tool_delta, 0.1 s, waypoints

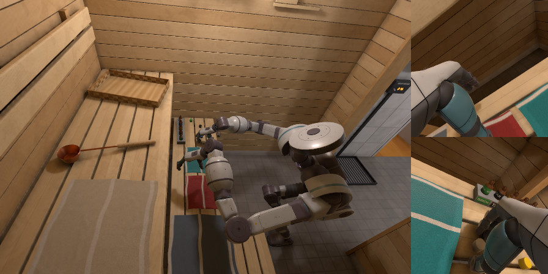R 116 1208 1189, -1 100 0, -97 -1 25, 51, tips 21 22 153, 30 93 155, 6 94 155. L 21 1063 814, 0 100 0, 100 0 4, 119, tips 22 14 152, 30 -130 154, 6 -130 154. Base. Camera 1230, 8 69 72, 99 -11 0

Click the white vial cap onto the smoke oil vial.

R500501503500500500488t500505500i500491500m500493500 B500500500
